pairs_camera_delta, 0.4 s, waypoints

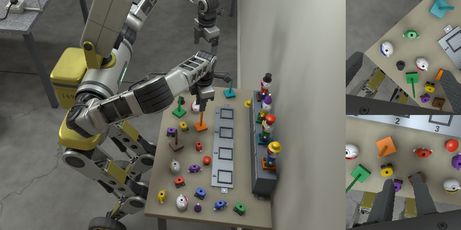R 102 -37 1243, -1 65 76, 28 73 -63, 26. L 130 -270 1379, 0 65 76, 49 66 -57, 110. Base. Camera 1110, 0 -65 -76

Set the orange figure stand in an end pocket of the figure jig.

R: position x=+14 y=+10 z=+83 rotation rx=-0.1 ry=-4.9 rz=-6.5 | L: position x=+8 y=+17 z=+67 rotation rx=-0.1 ry=-8.2 rz=-9.4 | base forward=+0 left=+0 turn_left=+0.0
